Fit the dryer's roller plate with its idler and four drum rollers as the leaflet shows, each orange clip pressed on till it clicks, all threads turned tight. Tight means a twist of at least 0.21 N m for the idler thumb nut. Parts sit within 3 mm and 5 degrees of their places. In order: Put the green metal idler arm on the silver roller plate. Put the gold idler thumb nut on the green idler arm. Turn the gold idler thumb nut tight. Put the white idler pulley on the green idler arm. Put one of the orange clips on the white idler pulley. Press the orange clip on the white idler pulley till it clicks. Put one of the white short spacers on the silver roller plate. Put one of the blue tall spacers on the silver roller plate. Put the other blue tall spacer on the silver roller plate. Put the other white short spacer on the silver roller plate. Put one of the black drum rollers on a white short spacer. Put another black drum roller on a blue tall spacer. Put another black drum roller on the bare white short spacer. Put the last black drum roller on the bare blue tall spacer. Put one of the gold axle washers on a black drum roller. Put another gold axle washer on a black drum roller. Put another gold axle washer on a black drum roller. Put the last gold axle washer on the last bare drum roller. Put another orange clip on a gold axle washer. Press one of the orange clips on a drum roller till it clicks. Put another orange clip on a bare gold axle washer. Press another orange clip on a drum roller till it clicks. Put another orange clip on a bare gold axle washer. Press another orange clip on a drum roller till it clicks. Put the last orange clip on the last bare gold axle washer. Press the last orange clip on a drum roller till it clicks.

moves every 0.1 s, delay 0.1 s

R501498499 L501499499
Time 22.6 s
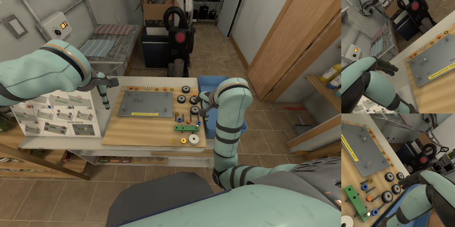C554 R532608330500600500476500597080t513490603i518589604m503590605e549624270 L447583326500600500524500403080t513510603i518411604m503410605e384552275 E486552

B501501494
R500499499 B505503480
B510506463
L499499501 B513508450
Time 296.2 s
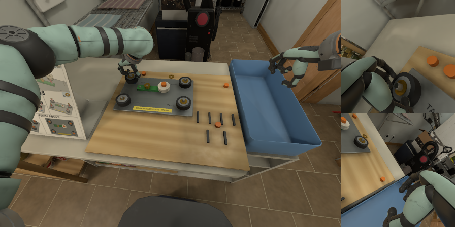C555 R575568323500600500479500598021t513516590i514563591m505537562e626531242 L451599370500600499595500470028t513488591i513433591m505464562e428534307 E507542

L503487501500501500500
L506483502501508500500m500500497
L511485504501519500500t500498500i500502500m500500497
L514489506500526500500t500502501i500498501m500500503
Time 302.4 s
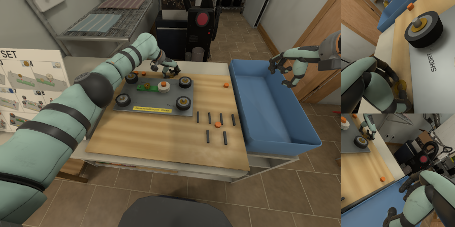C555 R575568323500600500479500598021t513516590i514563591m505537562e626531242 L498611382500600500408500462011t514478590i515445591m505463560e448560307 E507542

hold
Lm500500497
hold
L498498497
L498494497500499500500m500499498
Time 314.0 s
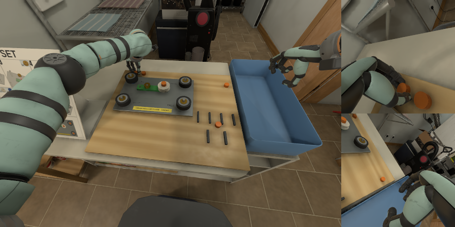C555 R575568322500600500479500598021t513516590i514563591m505537562e627531241 L452607389500600500579500439017t513478605i517449606m504448605e436548308 E507542

Lt500495499i500505499m500500499
Lt501489498i500507499m500500499
Lt501488497
Lm500502499
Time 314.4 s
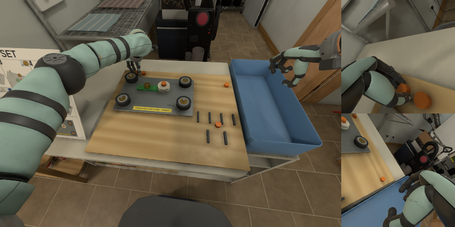C555 R575568322500600500479500598021t513516590i514563591m505537562e627531241 L452607389500600500579500439016t512478605i518450606m504449605e436548308 E507542

L499498497i499508498m500503499
Li499508497m500504499
Li499509497
hold
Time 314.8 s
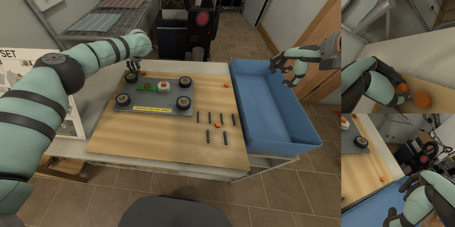C555 R575568322500600500479500598021t513516590i514563591m505537562e626531241 L452607389500600500579500439014t512476604i517450606m504449605e435548308 E507542

Lt502489498
L499496498
L499490498i500508497
L499482495t501488497e499489500
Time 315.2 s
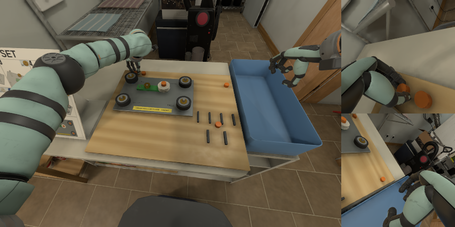C555 R575568322500600500479500598021t513516590i514563591m505537562e626531241 L452607389500600500579500439014t513477605i517451606m503449605e435548308 E507542

L499475490500499500500
L498471483500497500500
L498471476500495500500t502487496i499509497
L499473471500493500500
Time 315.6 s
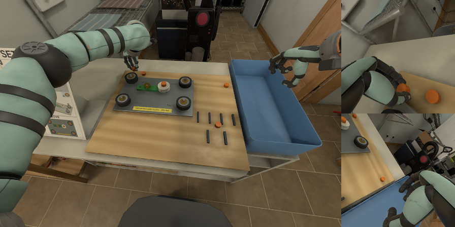C555 R575568322500600500479500598021t513516590i514563591m505537562e626531241 L452597385500600500580500440014t513477605i518451606m503449605e430541308 E507542

L499477468499493500500
L499484470499493500500m500504498
L499491478499492500500
L499495486499494500500
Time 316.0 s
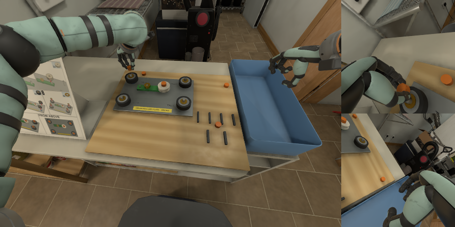C555 R575568322500600500479500598021t513516590i514563591m505537562e627531241 L452588372500600501586501449014t513476604i518450606m503449605e422531305 E507542

L499497494499497500500
hold
hold
hold
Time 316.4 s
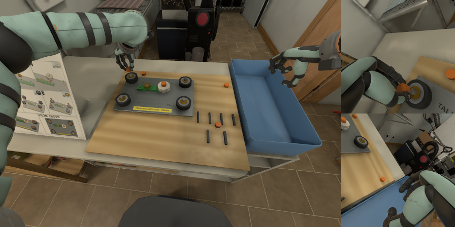C555 R575568322500600500479500598021t513516590i514563591m505537562e627531241 L452587369500600500589500454014t513476604i518450606m503449605e421529304 E507542

L499506500
L498513502500500499500
L498511501
L499506500
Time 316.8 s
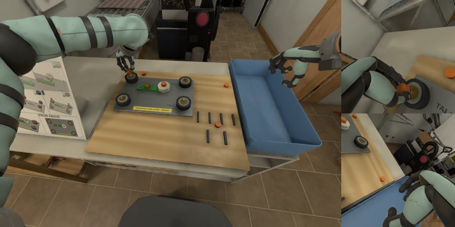C555 R575568322500600500479500598021t513516590i514563591m505537562e626531242 L452590370500600500589500454014t513476604i518450606m503449605e422531305 E507542

L499503499t500488497
L500502498
L500501498
hold
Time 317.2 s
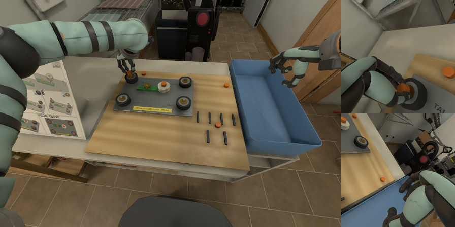C555 R575568322500600500479500598021t513516590i514563591m505537562e627531241 L451593370501600500589499454014t513476604i518450606m503449605e422533305 E507542

hold
hold
L499500498t500494498i500505498m500502499
L499502498t500501500i500501500m500501500
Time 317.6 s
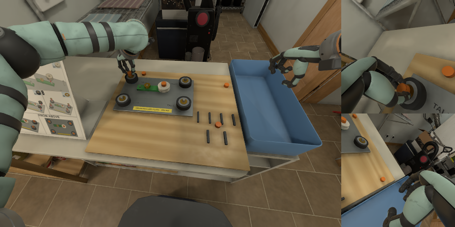C555 R575568322500600500479500598021t513516590i514563591m505537562e627531241 L452593370501600500589499454014t513476604i518450606m503449605e422533305 E507542

Li500499500m500499500
Lt500501500i500498500m500498500
L500499498t500502500i500498500m500497500
L500497497500500501500t500503500i500497500m500497500
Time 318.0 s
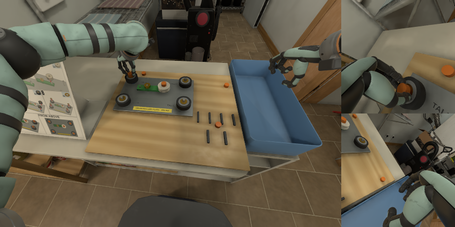C555 R575568322500600500479500598021t513516590i514563591m505537562e627531241 L451594370501600500589499454017t513478605i518449606m503448605e421533305 E507542

L500492497t500506500i499490499m500494500
L501488499t500503500i499490499
L500491499t500501500i500494499m500496500
L499496499t500499500i500499500
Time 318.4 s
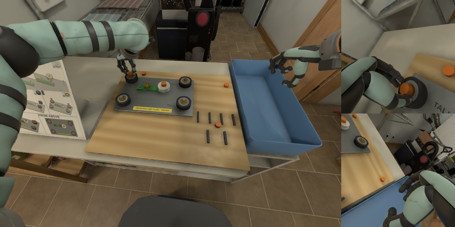C555 R575568322500600500479500598021t513516590i514563591m505537562e627531241 L452592370500600500589500454028t513482605i517441606m503442605e422532305 E507542

hold
Lt500499500
Li500501500
hold
Lt500494500i500506500m500505500
L500497499
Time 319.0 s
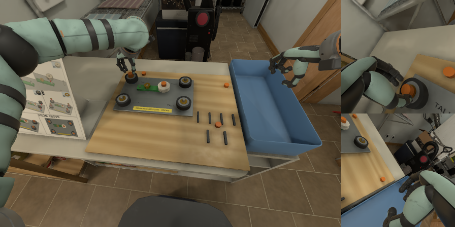C555 R575568322500600500479500598021t513516590i514563591m505537562e627531241 L452591370500600500589500454028t513481605i517440605m503441605e422532305 E507542

Li500506500m500505500
Lt500495500i500506500m500505500
L499500499t500496500i500506500m500505500
L499501499t500496500i500506500m500505500
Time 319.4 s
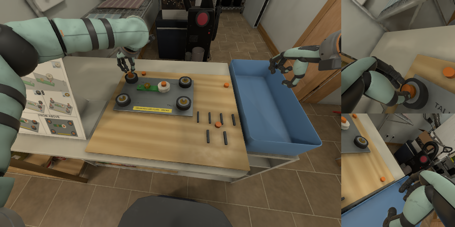C555 R575568322500600500479500598021t513516590i514563591m505537562e627531241 L452591370500600500589500454016t513475605i517447606m503446605e422531305 E507542

L499502499t500495500i500506500m500506500
L499504499t500495500i500506500m500506500
L500506498t500495500i500506500m500505500
L501509498t500499499i500503499m500505500
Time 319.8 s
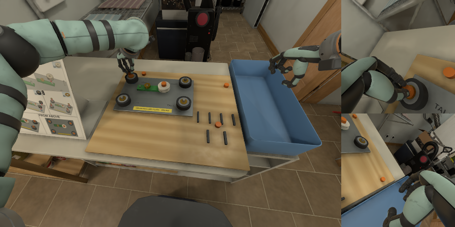C555 R575568323500600500479500598021t513516590i514563591m505537562e627531242 L452592370500600500589501454004t513471605i518454606m503454605e422532305 E507542

L500511499t500495498i500506498m500501499
Lt500492497i500508497
hold
Lt500492498
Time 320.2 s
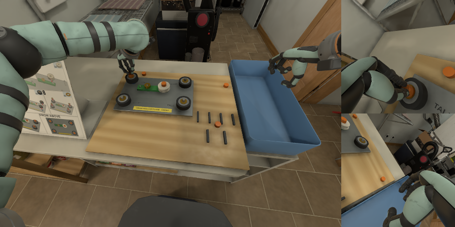C555 R575568323500600500479500598021t513516590i514563591m505537562e626531243 L452592371500600501589501454002t513470604i518455606m503456604e422533306 E507542

L500509499
L500506499t501494498i499504498m500499500
L500499499t501501499i499496499m500493501
L500496498t500508500i500488500m500486502
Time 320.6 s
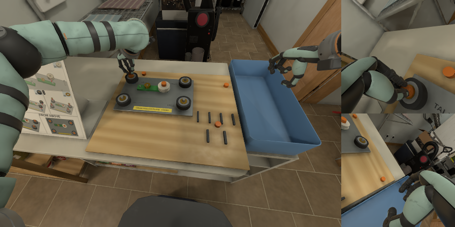C555 R575568323500600500479500598021t513516590i514563591m505537562e626531243 L452592371500600500589500454002t512470604i519455606m503455604e422533306 E507542

L500495497t500511500i500486499m500486501
L499496496i500484499m500489501
Lt500506500i499492499m500495500
L499499498i499497500
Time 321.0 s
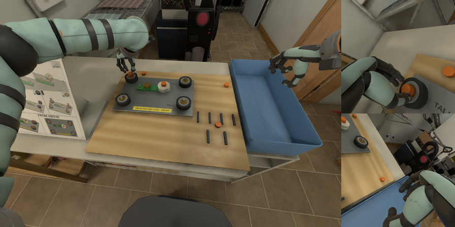C555 R575568322500600500479500598021t513516590i514563591m505537562e626531241 L452591369500600500589500454027t512480604i518440605m503440605e422532305 E507542

L499501499i500501500
L499502500
L499504499
L499505498
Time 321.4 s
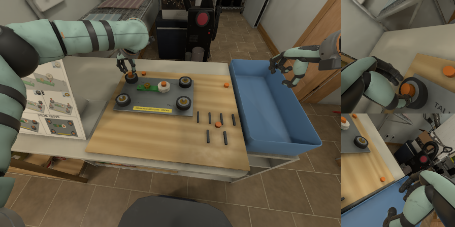C555 R575568322500600500479500598021t513516590i514563591m505537562e627531241 L452592369500600500589500454029t512481604i518440605m503440605e422532305 E507542

L500505498
L500503499
hold
hold
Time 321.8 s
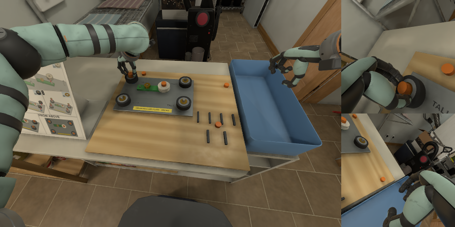C555 R575568322500600500479500598021t513516590i514563591m505537562e627531241 L452595369500600500589500454029t512482604i518440605m503440605e422533305 E507542

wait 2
Lt500498500i500502500m500503500
Lt500496500i500504500m500505500
Lt500496500i500504500
Lt500496500i500504500m500505500
Lt500496500i500504500m500505500
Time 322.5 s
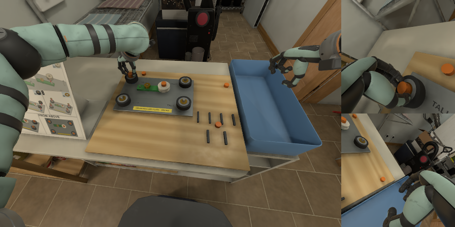C555 R575568322500600500479500598021t513516590i514563591m505537562e627531241 L452595369500600500589500454022t512478604i518443605m503444605e422533305 E507542

Li500504500m500505500
Lt500501500i500505500m500505500
Li499500500m500505500
Lt501494499i499504499m501502499
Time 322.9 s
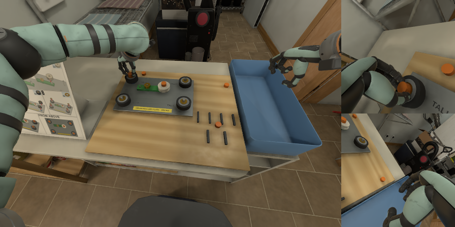C555 R575568322500600500479500598021t513516590i514563591m505537562e627531241 L452595369500600500589500454017t512477604i518447606m503449606e422533305 E507542

Lt501486496i499508497m501503497
Lt502483495i500510496m501504497
L500497499m500505497
L499495499i500510497m500506498
Lt502484495i499511497
L500495499t502482494i499512496m500506498
hold
Lt503482494
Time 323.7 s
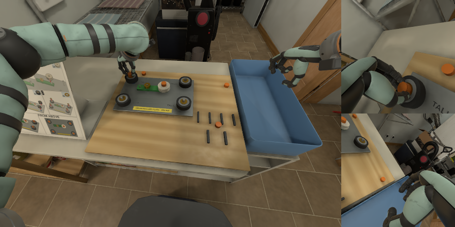C555 R575568322500600500479500598021t513516590i514563591m505537562e627531241 L452594369500600500589500454014t512475604i518448605m503450605e422533305 E507542

Lt502486496i500509497m501505498
Lt501495499i500503499m500502499
L500495498t500501500i500499500m500499500
Lt500501500i499499500m500499500
Lt500502500i500498500m500498500
Lt500502500i500498500m500498500
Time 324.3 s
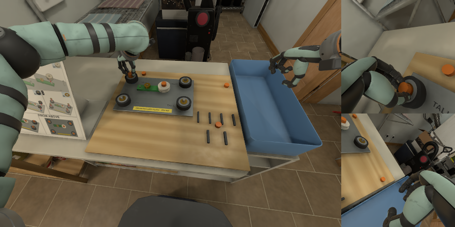C555 R575568322500600500479500598021t513516590i514563591m505537562e627531241 L452594369500600500589500454018t512477604i518445606m503447606e422533305 E507542

Lt500505500i500495500m500493500
L499499499t500510500i500490499m500488499
Lt501508500i500491500
Li500494500
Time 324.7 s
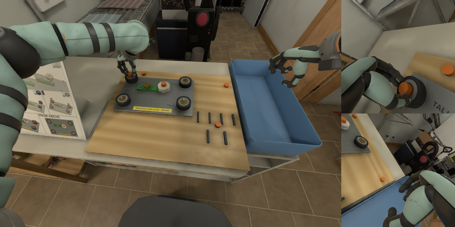C555 R575568322500600500479500598021t513516590i514563591m505537562e627531241 L452593369500600500589500454028t512481604i518441605m503441606e422533305 E507542

Li500498500m500498500
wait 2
L499498499
L500496499
L501490502
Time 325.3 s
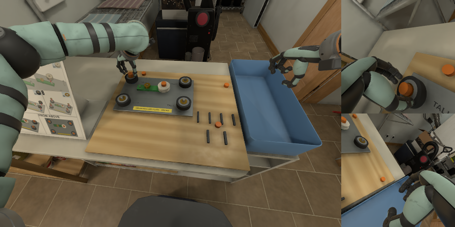C555 R575568322500600500479500598021t513516590i514563591m505537562e627531241 L452594369500600500589500454039t513487604i518435605m503435605e422533305 E507542

L504487506
L510490516500503500500
L515496526500506500500
L518506530501508500500
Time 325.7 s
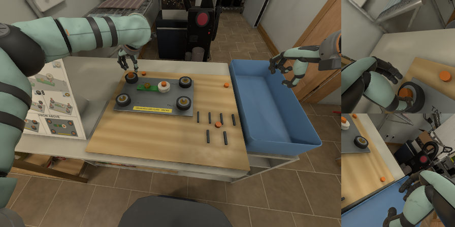C555 R575568322500600500479500598021t513516590i514563591m505537562e627531242 L454590374500600500588500452039t513487604i518435605m503435605e426533306 E507542

L518513529501508500500
L512515520501508500500
L506513511502508500500
L502507503
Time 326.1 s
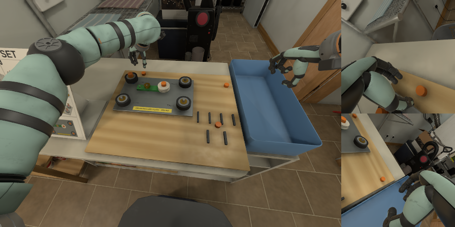C555 R575568322500600500479500598021t513516590i514563591m505537562e626531241 L461594385500600499582499442039t513487604i518435605m503435605e440541308 E507542

hold
hold
hold
L499509499t500497500i500502500m500502500
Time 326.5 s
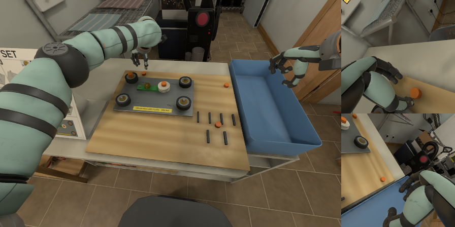C555 R575568322500600500479500598021t513516590i514563591m505537562e627531241 L462597387500600500579500439039t513487604i518435605m503435605e441543309 E507542

L499518499t500494500i500505500m500505500
L499519499
L499515498t500495500i500505500m500505500
L499511498t500496500i500505500m500505500
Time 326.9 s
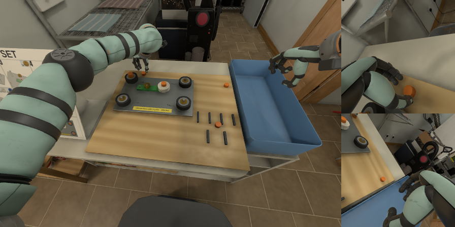C555 R575568322500600500479500598021t513516590i514563591m505537562e626531241 L462603387500600500579500439031t513482604i518439605m503439605e442547309 E507542

L499507498t500496500
Lt500496500i500504500m500505500
Lt500496500i500505500m500505500
Lt500496500
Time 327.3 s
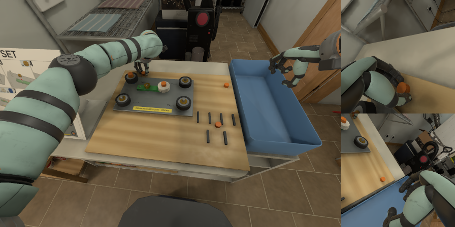C555 R575568322500600500479500598021t513516590i514563591m505537562e626531241 L462607387500600500579500439023t513479604i518443605m503443605e442549309 E507542

Lt500496500i500505500m500505500
Lt500501500i500503500m501500500
Lt500496498i500502499m500501499
L499497498t500491497i499504498m500502498
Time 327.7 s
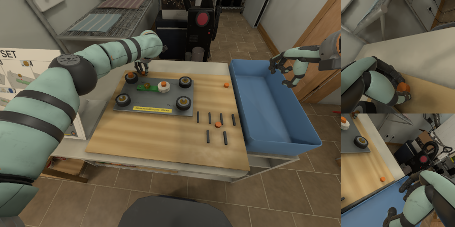C555 R575568322500600500479500598021t513516590i514563591m505537562e626531241 L462607387500600500579500439016t513477605i518447606m503448606e442549309 E507542

L499491498t501489497
L499483497500501500500t500493499m500502500
L498472493500504500500i500504499e489481500
L496465487500506500500
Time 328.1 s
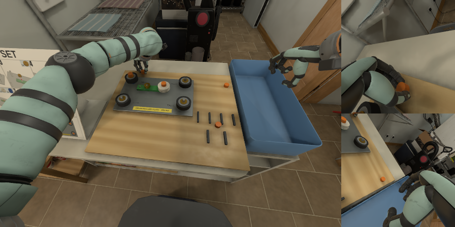C555 R575568322500600500479500598021t513516590i514563591m505537562e626531241 L462604387500600500579500439015t513475604i517447605m503447605e441547309 E507542

L491467473500507500500t500493498i500505499m501503499
L487473459499508500500t501491497m501504498
L484481451499507499500t501490497i500506498
L484488448499507499500
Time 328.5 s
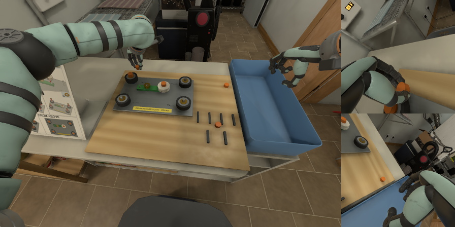C555 R575568322500600500479500598021t513516590i514563591m505537562e626531241 L459591376499600501572501430015t513475604i518447605m504447605e424534306 E507542

L485494448498507500500
L485497448498507501500
L485500449498507500500
L486502453498507500500
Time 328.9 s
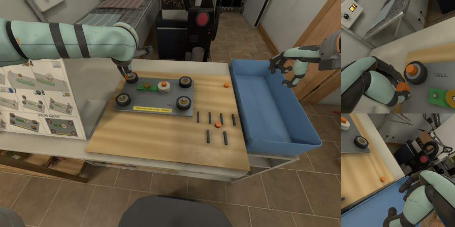C555 R575568322500600500479500598021t513516590i514563591m505537562e627531241 L453588354500600502564501423014t513474604i518448605m504447605e405527297 E507542

L489503464498507500500
L493502476499507500500
L497501488
L499500496499501500500t500493498i499504499
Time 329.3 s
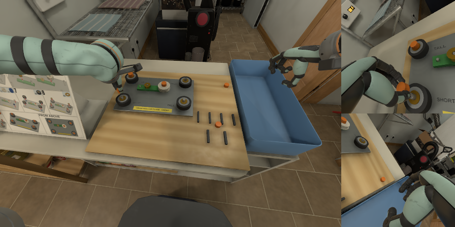C555 R575568323500600500479500598021t513516590i514563591m505537562e627531242 L448589338500600501555501416014t513474604i518448605m504447605e394526289 E507542

Lm500503499
L500499499499500500500t500494499i499503499
hold
L499499498
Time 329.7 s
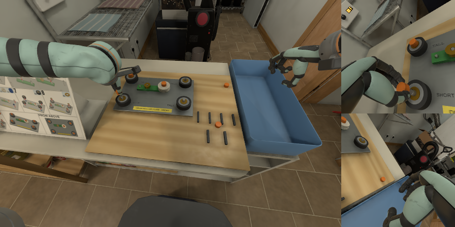C555 R575568323500600500479500598021t513516590i514563591m505537562e627531242 L448589337500600500554500416015t513475604i517448605m504447605e394526288 E507542

L499506499
L500512499
L500510499
L500505499
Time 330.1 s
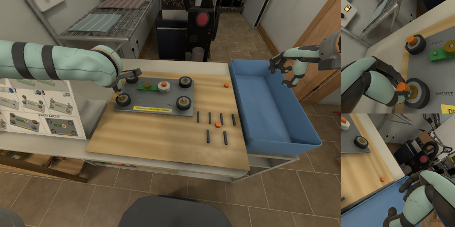C555 R575568323500600500479500598021t513516590i514563591m505537562e627531242 L448593337500600500554500416015t513475605i517447605m504447605e394527289 E507542

L500503499
L500503499
hold
hold
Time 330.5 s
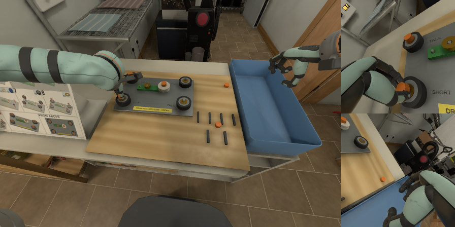C555 R575568323500600500479500598021t513516590i514563591m505537562e627531242 L448595337500600500554500416015t513475605i517447605m504447605e394529290 E507542

hold
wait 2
L500498500
hold
hold
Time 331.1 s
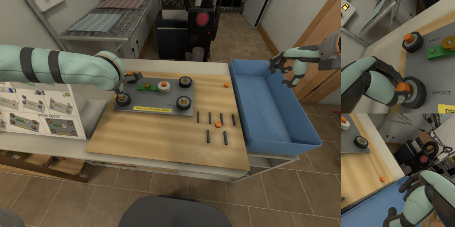C555 R575568323500600500479500598021t513516590i514563591m505537562e627531242 L448595338500600500554500416015t513475605i517447605m504447605e394529290 E507542

hold
L500501499t500497499i500502499m500501499e503498502
L500502499t500499500i500501500m500501500
L499501499t500501500i500499500m500499500
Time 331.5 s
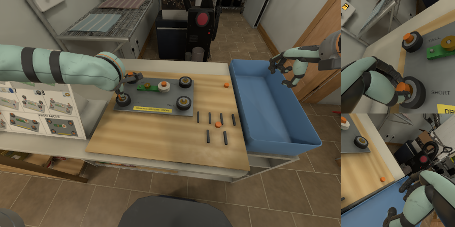C555 R575568323500600500479500598021t513516590i514563591m505537562e627531242 L448596338500600500554500416015t513475605i517447605m504447605e395528290 E507542

Lt500502500i500498500m500498500
Lt500502500i500497500m500497500
L499497498t500503500i500497500m500497500
L500492498t500504500i500496500m500495500
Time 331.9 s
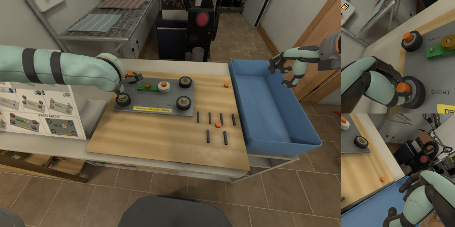C555 R575568323500600500479500598021t513516590i514563591m505537562e627531242 L448596338500600500554500416020t513478605i517445605m503445605e395528290 E507542

L500488499
L500490499i500497500
hold
hold
